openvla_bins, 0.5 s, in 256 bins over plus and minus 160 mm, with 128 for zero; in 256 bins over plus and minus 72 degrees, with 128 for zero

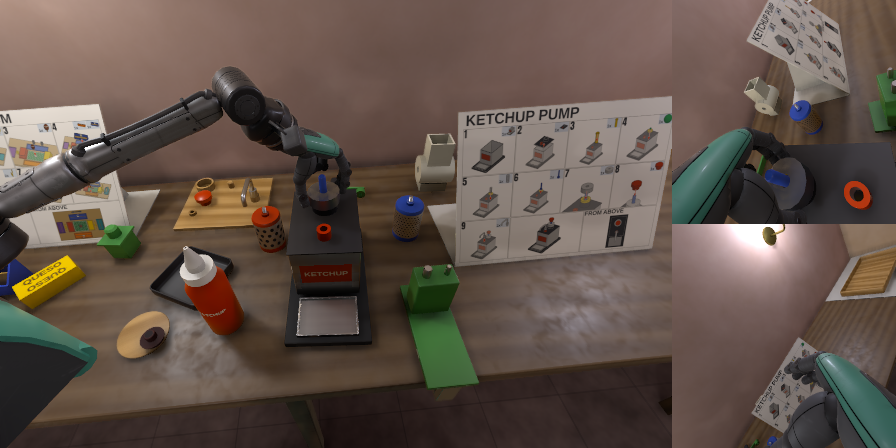R 383 -172 60, -57 -23 79, 82 -21 53, 96, tips 15 -12 123, 21 106 124, 4 106 125, -13 107 122, -28 104 102. L -24 -56 552, 3 72 69, -81 42 -41, 59, tips 14 -10 124, 24 -84 126, 6 -84 126, -10 -41 62, -22 -40 55. Base. Head 22 39. Camera 519, -4 -71 -70

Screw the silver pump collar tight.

128 128 128 128 128 128 255 128 128 128 128 128 128 128 128 128 128 128 128 128 128 128 127 127 127 125 68 69 156 128 128 128 128 128 128 128 128 128 128 129 129 128 128 130 128 128 128 128 128
